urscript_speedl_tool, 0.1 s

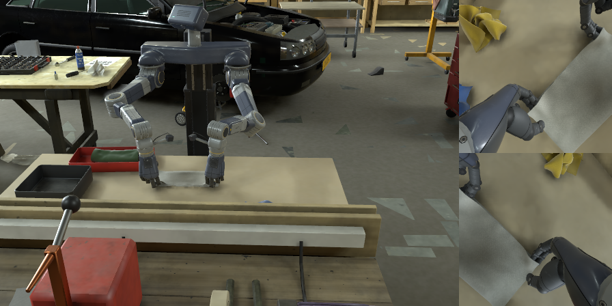R -315 894 1656, -1 80 60, 15 59 -79, 25, tips 15 27 124, 24 66 125, 6 67 126, -10 40 66, -21 39 59. L -76 895 1657, 7 80 59, 23 -59 77, 24, tips 15 -27 124, 23 -67 126, 6 -66 125, -10 -41 66, -21 -39 59. Base. Camera 1744, 0 43 90, 100 1 0

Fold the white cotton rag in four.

speedl(in_tool([-0.003, 0.023, -0.037, -0.09, -0.07, -0.07]), a=5) # right
rq_move(189) # right
set_thumb([0.000, 0.000, 0.000]) # right
set_index([0.000, 0.000, 0.000]) # right
set_middle([0.000, 0.000, 0.000]) # right
set_ring([0.000, 0.000, 0.000]) # right
set_little([0.000, 0.000, 0.000]) # right
speedl(in_tool([-0.005, -0.035, -0.044, 0.09, -0.02, -0.01]), a=5) # left
rq_move(191) # left
set_thumb([0.000, 0.000, 0.000]) # left
set_index([0.000, 0.000, 0.000]) # left
set_middle([0.000, 0.000, 0.000]) # left
set_ring([0.000, 0.000, 0.000]) # left
set_little([0.000, 0.000, 0.000]) # left
set_base([0.000, 0.000, 0.00])
